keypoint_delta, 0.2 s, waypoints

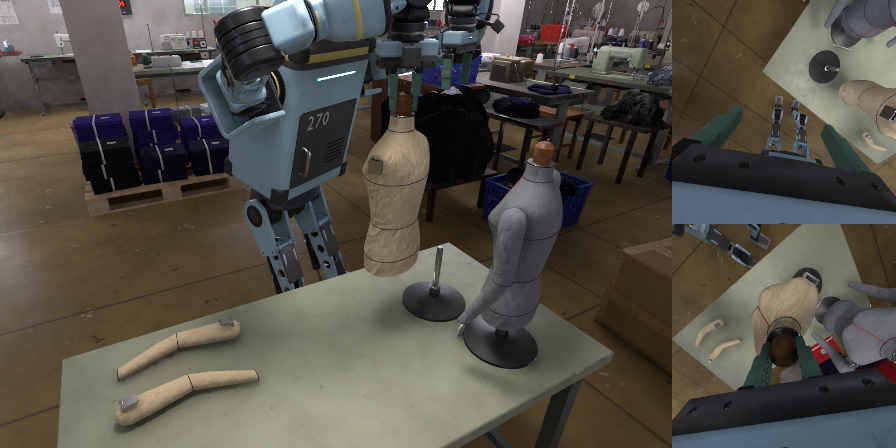R 135 189 872, 0 100 0, 99 0 10, 32. L 311 190 1151, 0 100 0, -60 0 -80, 110. Base. Camera 733, 0 47 88, 100 0 0

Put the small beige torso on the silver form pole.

R536469516532499506470499493 L500500500500501500500501500 B500500500
